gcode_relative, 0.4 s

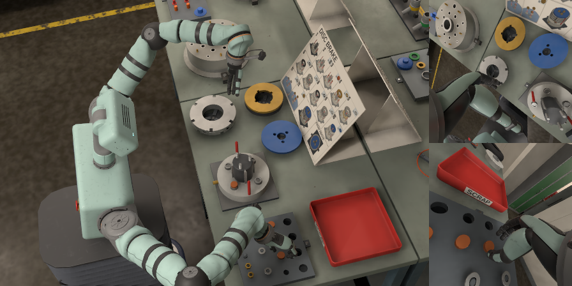R 541 -325 934, 0 0 -100, 87 -50 0, 33, tips 13 16 104, 18 63 105, 4 62 105. L 522 169 1148, -26 -68 -69, 4 -72 69, 81, tips 13 11 103, 18 -89 104, 3 -90 105. Base. Camera 281 -1041 2545, 8 59 -80, 97 -22 -7

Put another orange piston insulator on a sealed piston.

T1 G91 G1 X-0.1 Y0.6 Z-3.6 A0.0 B0.0 C0.0 S33.4
